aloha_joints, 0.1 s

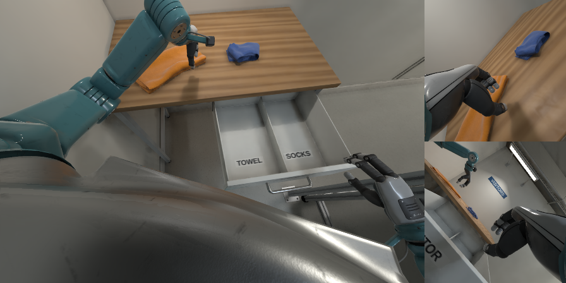R joints -58 43 33 134 -16 21 52, 342 -314 903, 69 29 -67, 52 45 73, 36, tips 15 21 124, 21 72 125, 4 73 125. L joints 57 32 -38 112 21 -101 52, 576 221 943, 10 2 -100, -97 -24 -10, 40, tips 15 -20 124, 21 -74 125, 4 -75 125. Torso joints 254. Base. Camera 146 18 1285, 39 12 -91, 30 -96 0
[0.990, 0.559, -0.659, 1.950, 0.369, -1.760, 0.914, 0.41, 0.015, -0.020, 0.124, 0.021, -0.074, 0.125, 0.004, -0.075, 0.125, -1.004, 0.755, 0.584, 2.335, -0.281, 0.366, 0.916, 0.38, 0.015, 0.021, 0.124, 0.021, 0.072, 0.125, 0.004, 0.073, 0.125, 0.254, 0.000, 0.000, 0.000]

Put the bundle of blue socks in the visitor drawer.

[0.990, 0.559, -0.659, 1.950, 0.369, -1.760, 0.914, 0.41, 0.015, -0.020, 0.125, 0.021, -0.075, 0.125, 0.004, -0.074, 0.125, -0.928, 0.728, 0.555, 2.312, -0.274, 0.294, 0.901, 0.37, 0.015, 0.022, 0.124, 0.021, 0.072, 0.125, 0.004, 0.073, 0.125, 0.254, 0.000, 0.000, 0.000]
